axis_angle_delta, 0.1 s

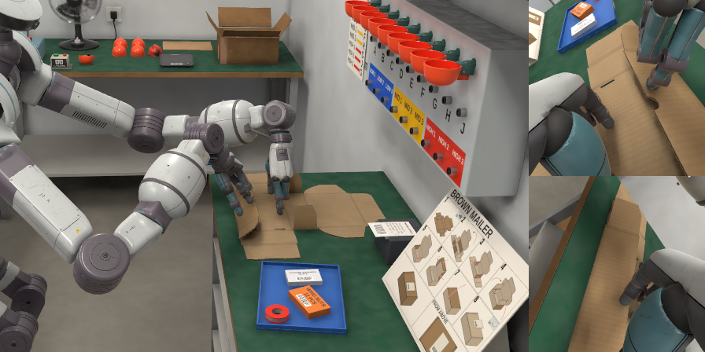R 762 -69 65, 42 -30 -86, 36 92 -15, 60, tips 22 2 153, 20 112 154, 9 55 93. L 870 29 29, -1 12 -99, -9 99 12, 60, tips 22 -3 154, 21 -113 154, 9 -54 93. Base. Camera 543 -1820 952, 14 90 -41, 99 -14 4

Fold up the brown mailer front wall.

right position: 0.4 -0.4 -1.9; rotation: -0.62 0.22 -0.76 1.2; gripper: 6.3; thumb: 0.0 0.0 0.0; index: -0.1 0.5 -0.1; middle: 0.0 0.0 0.0
left position: 0.1 -0.1 -1.2; rotation: 0.93 0.33 -0.15 2.0; gripper: 6.3; thumb: 0.0 0.0 0.0; index: 0.2 -0.6 0.0; middle: 0.0 0.0 0.0
base: 0.0 0.0 0.0
